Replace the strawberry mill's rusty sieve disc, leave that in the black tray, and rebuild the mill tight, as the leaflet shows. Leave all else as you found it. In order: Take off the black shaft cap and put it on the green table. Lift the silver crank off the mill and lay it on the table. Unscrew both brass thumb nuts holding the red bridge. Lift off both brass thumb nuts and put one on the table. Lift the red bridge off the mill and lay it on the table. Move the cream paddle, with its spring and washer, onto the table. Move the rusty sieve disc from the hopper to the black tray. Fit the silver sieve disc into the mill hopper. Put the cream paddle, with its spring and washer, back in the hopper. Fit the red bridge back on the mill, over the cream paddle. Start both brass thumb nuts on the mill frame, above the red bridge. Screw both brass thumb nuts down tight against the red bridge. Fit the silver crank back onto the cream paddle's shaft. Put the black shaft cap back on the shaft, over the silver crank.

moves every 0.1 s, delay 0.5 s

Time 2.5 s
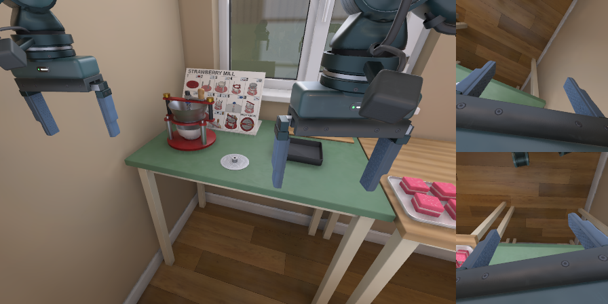C531 R531543303499600501400499504110e602500278 L432540334501600500400501504110e390500273 E503531

hold
R500499500 L500499500
R500495500e500495500 L500495500e500495500
R500489500e500489500 L500489500e500489500
R500484500e500483500 L500483500e500483500
R500480500e500480500 L500480500e500480500
R500475500e499477500 L500475500e501477500
R500474499e499477500 L500474500e501477500
R500475500e500477500 L500475500e501477500
R500478500e500478500 L500478500e500478500
R500479500e500478500 L500479500e500479500
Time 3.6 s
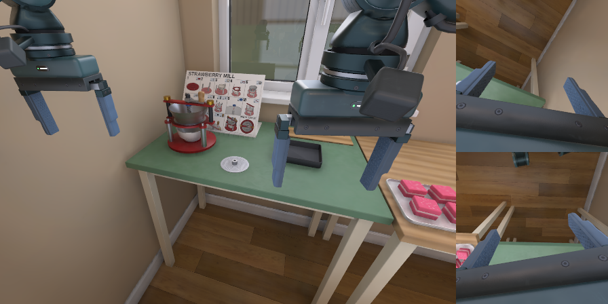C531 R531543303499600501400499504110e602500278 L432539334501600500400501504110e390500273 E503531

R500478500e500479500 L500479500e500479500
R500478500e500479500 L500478500e500479500
R500479500e500479500 L500479500e500479500
R500479500e500479500 L500479500e500479500
R500480500e500479500 L500481500e500479500
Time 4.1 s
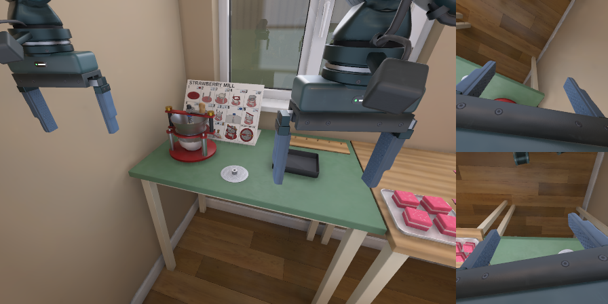C531 R531542302499600500400499504110e602500278 L432538334501600501400501504110e391499273 E503531

R500479500e500479500 L500479500e500479500
R500480500e500479500 L500480500e500479500
R500480500e500479500 L500480500e500480500
R500479500e500479500 L500479500e500479500
R500479500e500479500 L500479500e500479500
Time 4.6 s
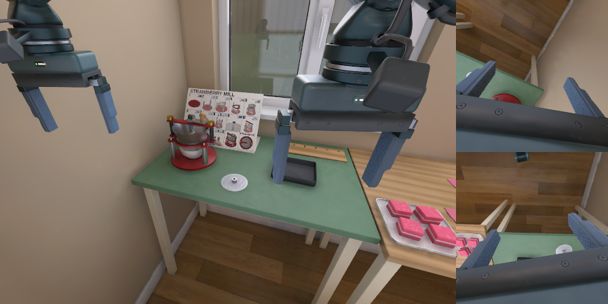C531 R531541302499600500400499504110e602500278 L432538334501600500400501504110e391499273 E503531

R500480500e500480500 L500479500e500479500
R500480500e500480500 L500480500e500480500
R500480500e500480500 L500480500e500480500
R500480500e500480500 L500480500e500480500
R500483500e500481501 L500483500e499481500
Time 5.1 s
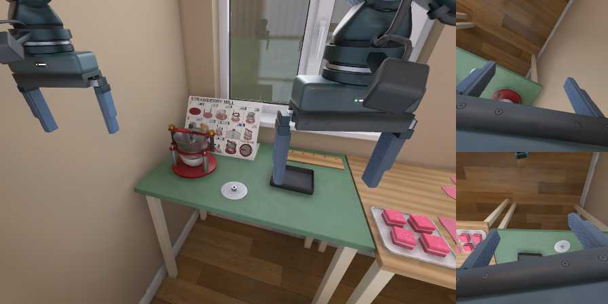C531 R531541302499600501400499504110e602500278 L432538334501600500400501504110e391499273 E503531

R500488500e501483501 L500488500e498483500
R500494500e501490501 L500494500e498490500
hold
hold
hold
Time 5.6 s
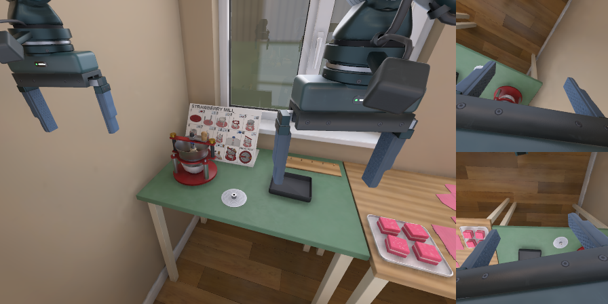C531 R531542302499600501400499504110e602499278 L432538334501600501400501504110e391498273 E503531

hold
hold
L508509506500495500460
L516520513500490500460
L524530520500483500460
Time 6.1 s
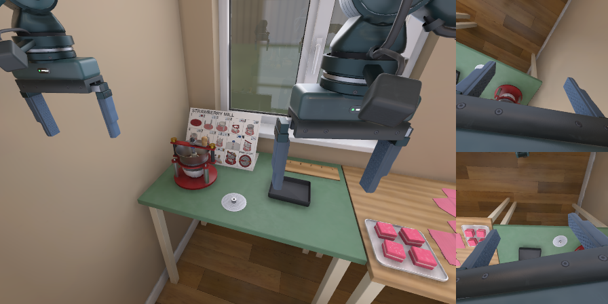C531 R531544302499600500400499504110e602501279 L432540334501600500400501504110e390500273 E503531

L529535525500477500460
L533539527500472501460e525509531
L534541527500469500460e528510532
L533541528501467500468e530511530
L533540528501467500500e530517530
R500500500 L533541528501467500500e533521530
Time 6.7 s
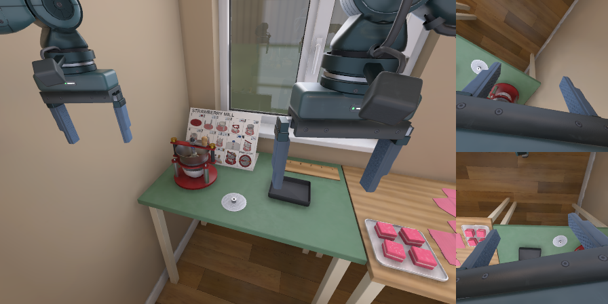C531 R531543302499600501400499504110e602501279 L438547339501600500400501490090e394500279 E503531

L533540527501468500500
L532538526501472500500
L529534524501477500500
L523527519501484500500
L516519513501490500500
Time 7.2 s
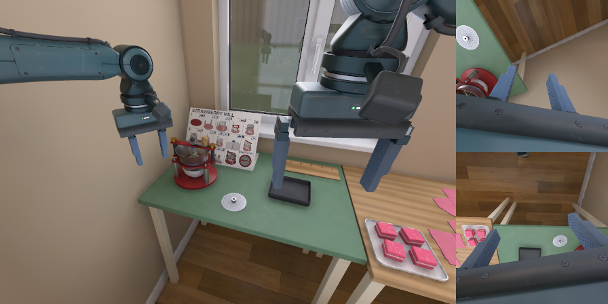C531 R531543302499600501400499504110e602501279 L455568354500600500421500439045e409506295 E503531

L508510507501495500500
L503503503
hold
L500500500500500499500
hold
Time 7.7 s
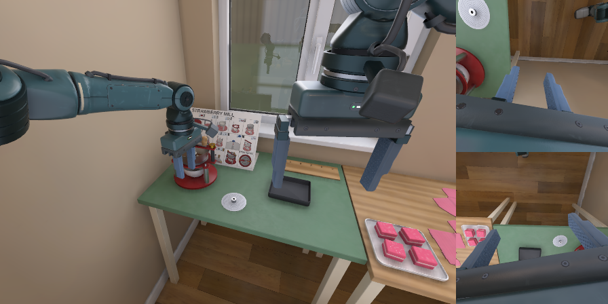C531 R531543302499600501400499504110e602500278 L471587366500600499456499410040e427517307 E503531

hold
B505500501
B514500503
B525499505
B536499508
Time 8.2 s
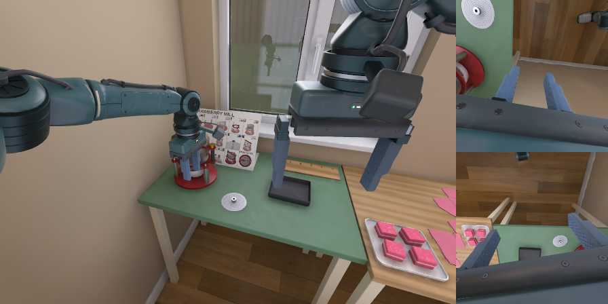C531 R531543302499600501400499504110e602500278 L473590368500600500461500408040e430519309 E503531

B545499510
B553499511
B559498512
B564498514
B567499515
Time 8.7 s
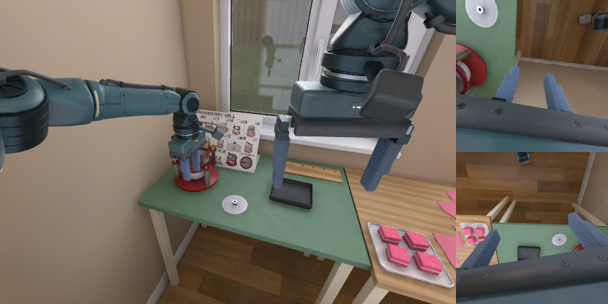C531 R531543303499600501400499504110e602501279 L473589369500600500460500408040e430520309 E503531

B569499515
B570499515
B569499514
B565499514
B561498513
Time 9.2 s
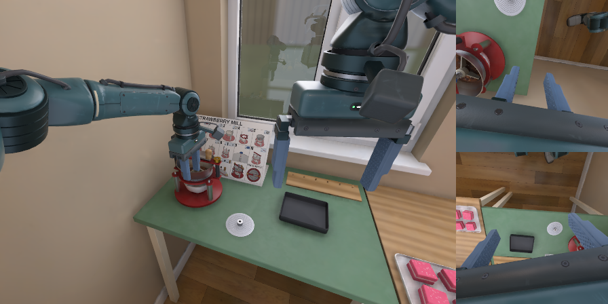C531 R531543302499600501400499504110e601500283 L473589368500600500461500408040e429519312 E503531

B555498512
B548499510
B540499508
B530499506
B519500505
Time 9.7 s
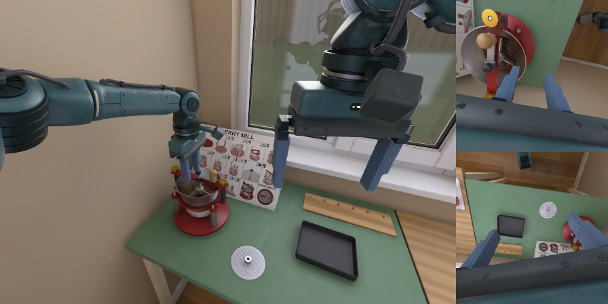C531 R531543302499600500400499504110e602500278 L473590368500600500461500408040e430519308 E503531

B509500502
hold
hold
hold
hold
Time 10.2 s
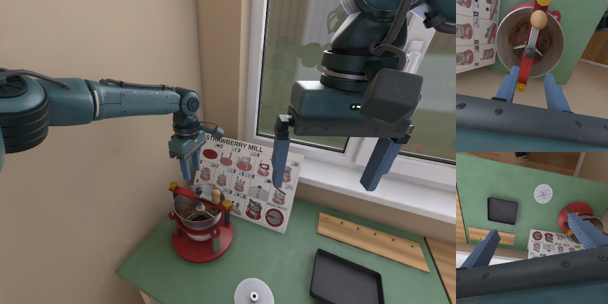C531 R531543302499600500400499504110e602500279 L473590368500600500461500408040e430519308 E503531

hold
E499505
E497526
E495554
E492576
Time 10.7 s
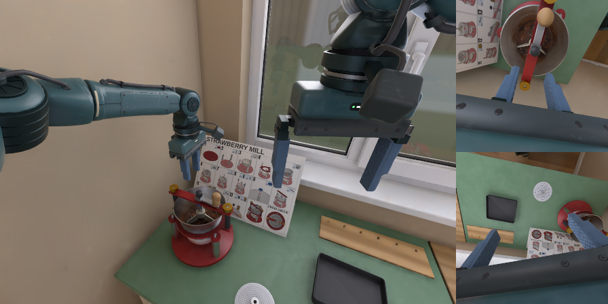C531 R531543302499600501400499504110e602500279 L473589368500600500460500408040e430519309 E503531

E492578
E494557
hold
hold
hold
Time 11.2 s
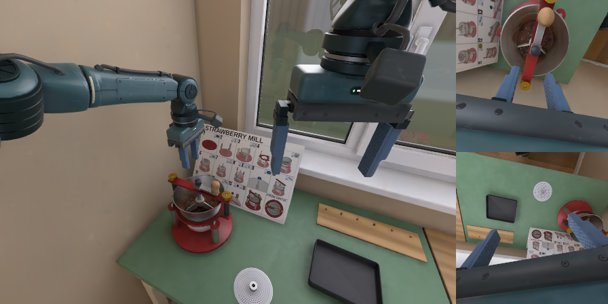C536 R530541304499600501400499503110e601499280 L472588369500600500461500408040e429518309 E502536

hold
hold
hold
R504505502500509500460 L508509496500501500500
R508510504500519500460 L515517492500503500500
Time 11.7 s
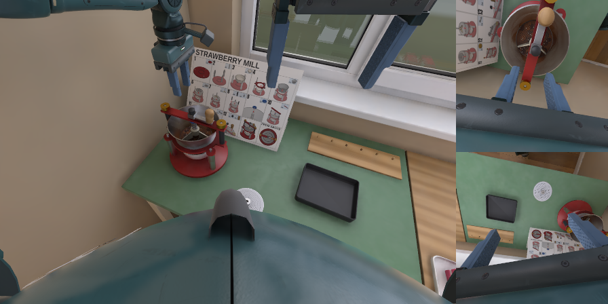C552 R528536308499600500400499500110e600493287 L468582372500600500464500407040e427512310 E501552

R512514505500528500460 L513515493
R513515506500534500460e509500492 L506507497
R512515506500537500460e508499491 L502502499
R511513505500537499468e507499492
R512513505500538499500e506500493
R512513505501538500500e506499493
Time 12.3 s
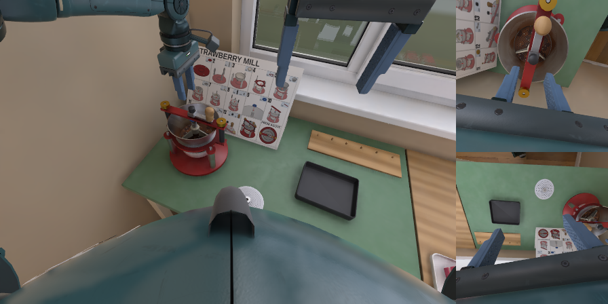C552 R531539309499600500403499524086e602494286 L472587369500600500462500408040e428514311 E501553

R510513505501538500500e506499493
R510512505500538500500e504499494
R510511505500538500500
R510511505500538500500 L500500500
R510512504500538499500
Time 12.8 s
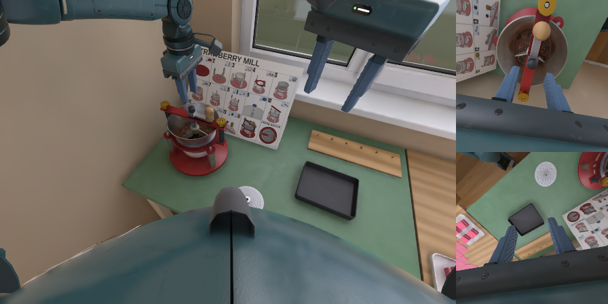C552 R537546312500600500435500576046e605494282 L472587369500600500462500408040e428514311 E501553

R509511504500537499500e502497495
R509511504500538500500e502496494
R509511504500538500500e502497495
R509511504501538500500e502498495
R509511505501538500500e502498495
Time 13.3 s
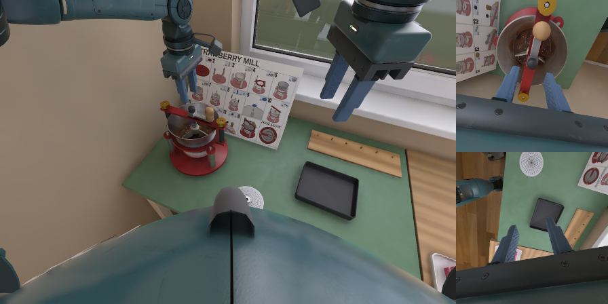C552 R542552315500600500499500600045e608494279 L472587369500600500462500408040e428514311 E501553

R510511505500538499500e504504499
R510511505500537499500e506509501
R510512504500537500500e508513502
R510513504500538500500e509513501
R510512505500538500500e508514502
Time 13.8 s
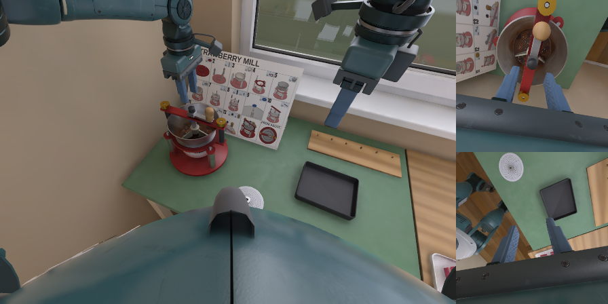C552 R547558317500600500563500577045e609493277 L472587369500600500462500408040e428514311 E501553

R511513506500538499500e508513501
R511513506500538499500e507511500
R512514505501538499500e508514500
R512515505501537500500
R512515505500534500500e507512499
